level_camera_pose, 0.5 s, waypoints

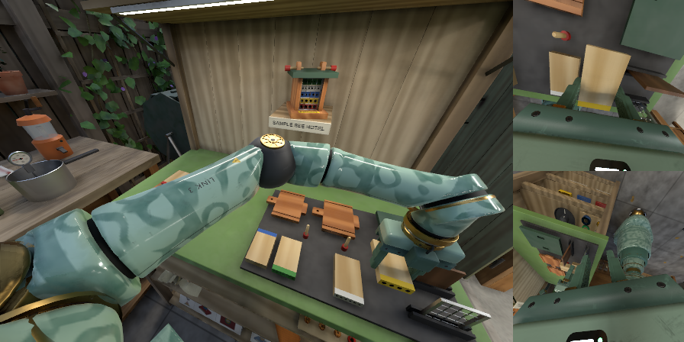R 560 301 -12, -38 88 27, 6 31 -95, 31. L 304 395 194, 0 100 0, 93 0 -36, 59. Base. Head 34 34. Camera 1339, 0 57 82, 100 0 0
R640575247462588527506531405031 L576599298500600500593500464059 B500500500 E500500

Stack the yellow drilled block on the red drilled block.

L553592312500600500593500464049
